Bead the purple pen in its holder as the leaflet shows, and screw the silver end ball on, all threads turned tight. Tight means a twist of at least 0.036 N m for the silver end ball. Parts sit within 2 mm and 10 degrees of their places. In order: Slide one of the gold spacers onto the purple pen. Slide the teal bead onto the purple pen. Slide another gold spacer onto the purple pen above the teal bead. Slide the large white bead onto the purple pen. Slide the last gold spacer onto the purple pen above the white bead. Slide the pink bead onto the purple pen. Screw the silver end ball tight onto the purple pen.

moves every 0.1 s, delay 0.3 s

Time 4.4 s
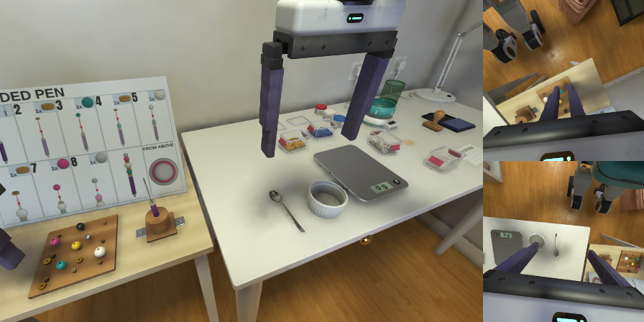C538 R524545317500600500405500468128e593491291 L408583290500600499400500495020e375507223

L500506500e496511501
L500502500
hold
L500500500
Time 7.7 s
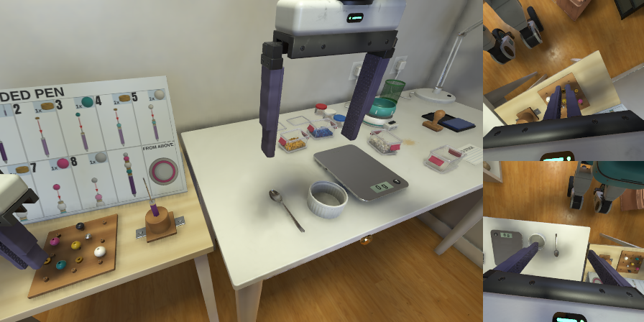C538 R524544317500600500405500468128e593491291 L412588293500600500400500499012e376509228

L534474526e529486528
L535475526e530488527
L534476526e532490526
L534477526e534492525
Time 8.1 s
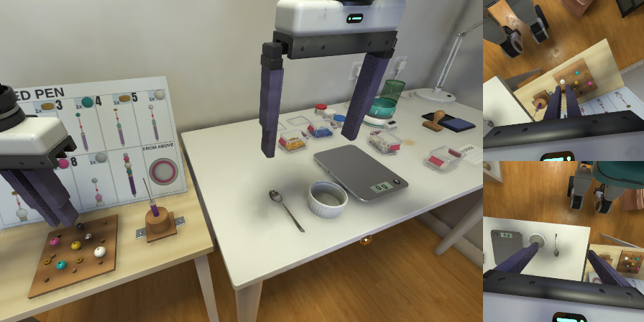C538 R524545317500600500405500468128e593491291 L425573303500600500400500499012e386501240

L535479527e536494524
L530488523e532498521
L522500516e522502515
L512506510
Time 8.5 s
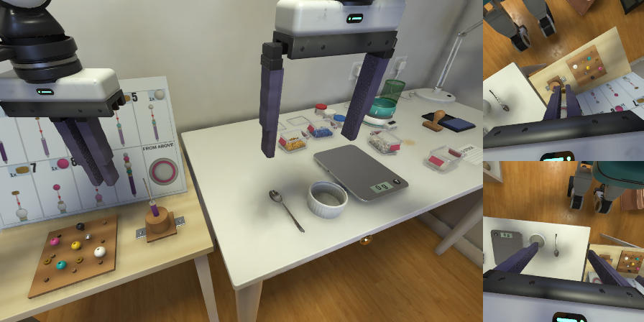C538 R524545317500600500405500468128e593491291 L443561317500600500400500499012e401497252

L504505505
L501503501
hold
hold
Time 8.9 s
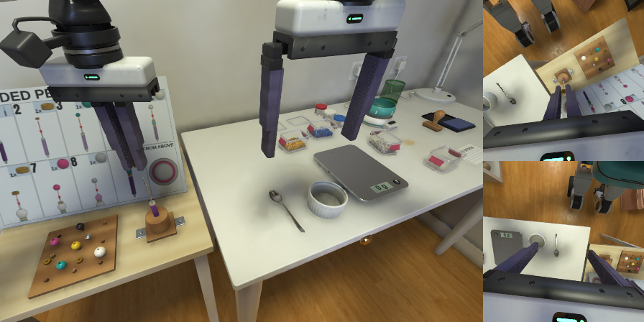C538 R524545317500600500405500468128e593491291 L451561323500600500400500499012e412497260

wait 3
L499501500
L499504500
L500506500
L500505500
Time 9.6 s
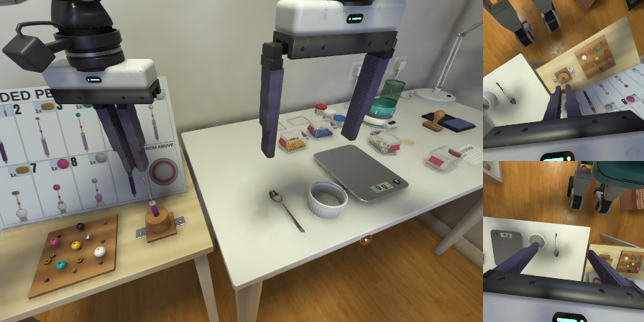C538 R524545317500600500405500468128e593491291 L451561323500600500400500499012e412497260

L500505500
L500506500
L500506501
L500505500
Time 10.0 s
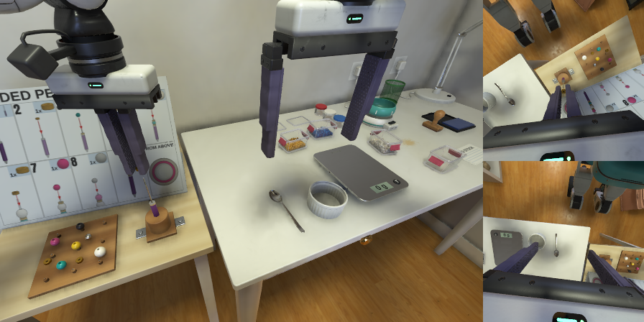C538 R524545317500600500405500468128e593491291 L451563323500600500400500499012e411498260

L500505500500500499500
L500506500
L500506500
L500505500
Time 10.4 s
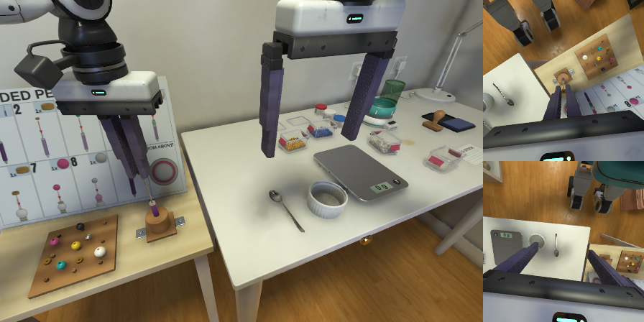C538 R524545317500600500405500468128e593491291 L451566323500600500400500499012e410499260

L500505500
L500505500
L500504500
hold
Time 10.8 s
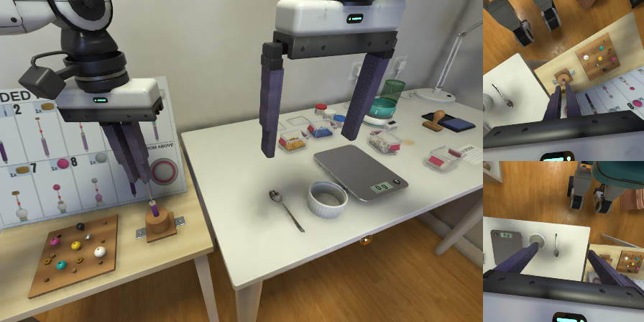C538 R524545317500600500405500468128e593491291 L451568323501600500400501499012e409500260

hold
hold
L501507500
L500514500
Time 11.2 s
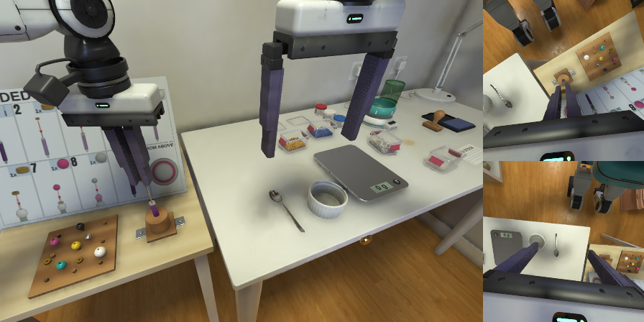C538 R524545317500600500405500468128e593491291 L451570323501600500400501499012e409501261

L500520500e500504502
L500522500
L501521500
L500519500
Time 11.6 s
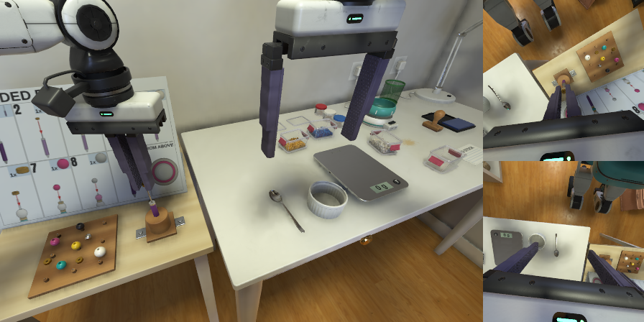C538 R524545317500600500405500468128e593491291 L451574323501600500400501499012e409502261

L499515500
L500510500
L500505500
L500502500
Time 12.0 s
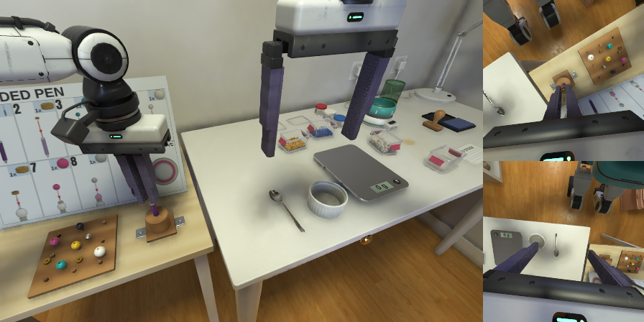C538 R524544317500600500405500468128e593491291 L451583323500600500400500499012e408505262

hold
hold
L500500501500500500512
hold
L500500500
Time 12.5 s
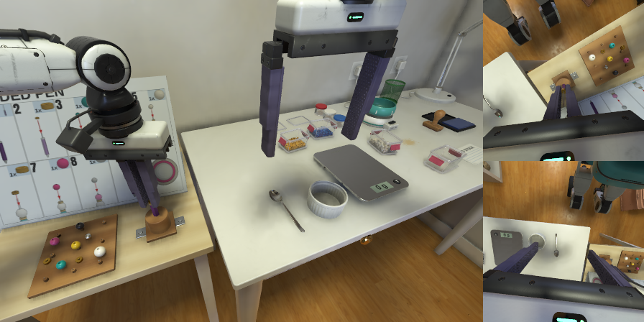C538 R524544317500600500405500468128e593491291 L451585323501600500400501499012e408506263

hold
hold
hold
L500497500
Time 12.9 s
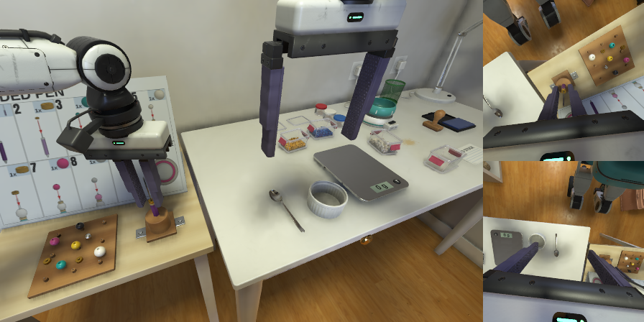C538 R524544317500600500405500468128e593491291 L451585323501600500400501499024e408507263

L500485500
L500472500
L500461500e506483494
L497457498e505481492
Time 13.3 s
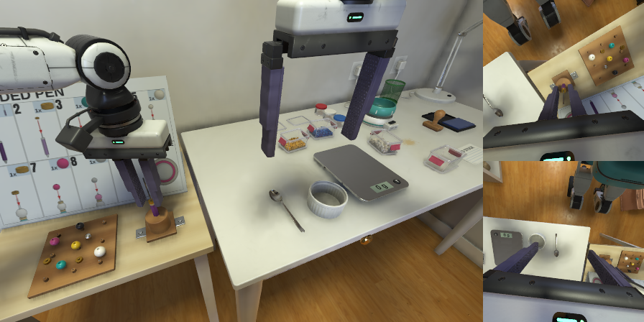C538 R524544317500600500405500468128e593491290 L451584323501600500400501499024e408506263

L487468492500505501500e494487489
L476484486500510500500e481494485
L472497484499514500500
L472504484500516500500
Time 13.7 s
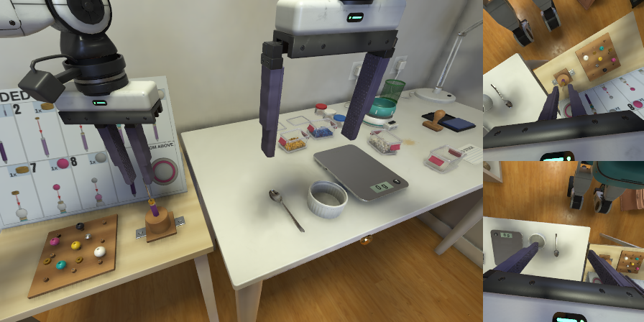C538 R524544317500600500405500468128e593491291 L451569323501600500400501499024e409500260

L473508484500517500500
L473509485499518500500
L474510485499517500500e480507484
L474511485500517501500e480506482
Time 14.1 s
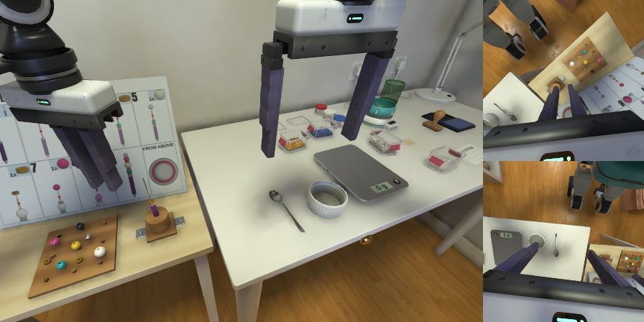C538 R524545317500600500405500468128e593491291 L438566315501600501402500522024e399500253

L474510485500517501500e480508482
L474511485500517500500e481509482
L475515486499517500500
L477518487499517500500
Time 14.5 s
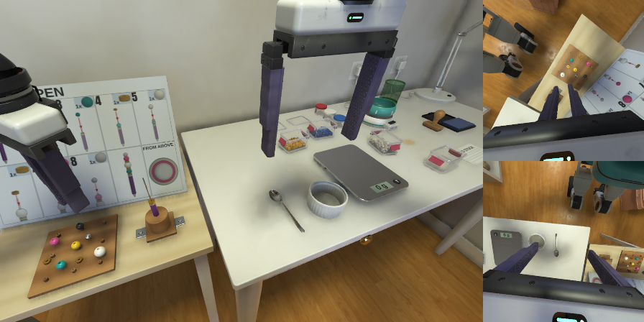C538 R524544317500600500405500468128e593491291 L426570309500600501412500548024e389503245

L482523489500517500500
L485526491500517500500
L489529494500517501500
L493530496500516501500
